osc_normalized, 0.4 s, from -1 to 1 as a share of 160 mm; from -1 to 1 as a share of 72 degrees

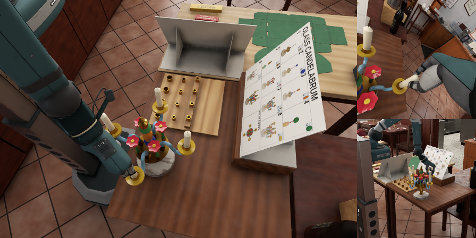R 434 -243 277, 0 4 -100, 79 -61 -3, 7, tips 15 31 124, 16 61 125, 7 45 62. Base. Camera 624 -380 799, -15 50 -86, 98 21 -5

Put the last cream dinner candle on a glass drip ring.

[0.001, 0.002, -0.064, 0.000, 0.000, 0.000, 0.90, -0.003, -0.058, 0.014, -0.010, 0.051, 0.014, 0.000, 0.000, 0.000, 0.000, 0.000, 0.000]
